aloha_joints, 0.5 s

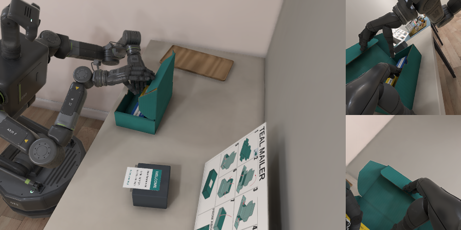R joints 96 15 -62 110 3 -74 62, 647 65 958, 76 25 -60, 57 19 80, 96, tips 15 -12 123, 20 101 126, 4 105 125, -13 107 122, -28 103 103. L joints 70 41 -18 108 87 -79 -17, 564 158 845, 17 -33 -93, -44 82 -38, 96, tips 15 12 123, 21 -106 124, 4 -106 126, -13 -107 121, -28 -104 102. Torso joints 79. Base. Camera 979 -756 1674, -17 68 -71, 96 28 4
[1.214, 0.715, -0.318, 1.889, 1.522, -1.384, -0.296, 1.00, 0.015, 0.012, 0.123, 0.021, -0.106, 0.124, 0.004, -0.106, 0.126, -0.013, -0.107, 0.121, -0.028, -0.104, 0.102, 1.678, 0.258, -1.089, 1.913, 0.044, -1.290, 1.084, 1.00, 0.015, -0.012, 0.123, 0.020, 0.101, 0.126, 0.004, 0.105, 0.125, -0.013, 0.107, 0.122, -0.028, 0.103, 0.103, 0.079, 0.000, 0.000, 0.000]

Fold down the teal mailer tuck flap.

[1.214, 0.715, -0.318, 1.889, 1.522, -1.385, -0.296, 1.00, 0.015, 0.013, 0.124, 0.021, -0.106, 0.125, 0.004, -0.106, 0.126, -0.013, -0.107, 0.122, -0.028, -0.105, 0.102, 1.680, 0.257, -1.088, 1.908, 0.053, -1.293, 1.082, 1.00, 0.015, -0.012, 0.123, 0.021, 0.105, 0.124, 0.004, 0.102, 0.126, -0.013, 0.107, 0.122, -0.028, 0.105, 0.102, 0.079, 0.000, 0.000, 0.000]
